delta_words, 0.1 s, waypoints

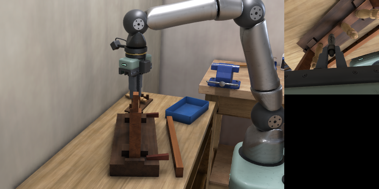R -13 361 993, 1 100 0, 58 -1 82, 16. Base. Camera 568, 1 34 94, 100 -2 0

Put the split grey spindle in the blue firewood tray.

R up 4 cw 38 close 15
